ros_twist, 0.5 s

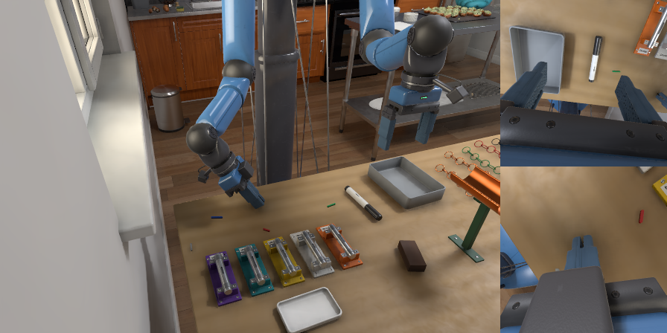R 423 -317 869, 30 50 -81, 85 -52 0, 3. L 564 -16 1053, 5 -6 -100, -7 -100 5, 94. Camera 1049 -581 1442, -77 30 -56, 38 92 -3

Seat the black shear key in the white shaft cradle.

right_twist: {linear: {x: 0.147, y: 0.029, z: 0.078}, angular: {x: 0.14, y: 0.05, z: -0.86}}
right_gripper: {position: 0.000}
left_twist: {linear: {x: 0.000, y: 0.000, z: 0.000}, angular: {x: 0.00, y: 0.00, z: 0.00}}
left_gripper: {position: 0.094}
